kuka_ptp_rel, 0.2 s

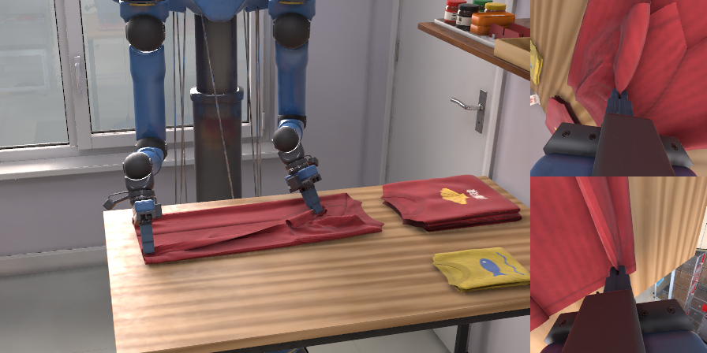R joints 5 -3 113 8 -77 -104, 529 -221 24, 54 10 -83, 82 14 55, 4. L joints -12 -29 134 -26 -84 -40, 346 257 29, 43 35 -83, -64 -53 -56, 4. Torso joints 657. Base. Camera 2230 -128 944, -91 11 -39, 12 99 1

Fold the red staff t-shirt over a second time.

R: GRIP(0.8)
L: PTP_REL {A1 -1.50, A2 -0.93, A3 0.54, A4 -0.56, A5 -0.29, A6 1.48}
L: GRIP(0.4)
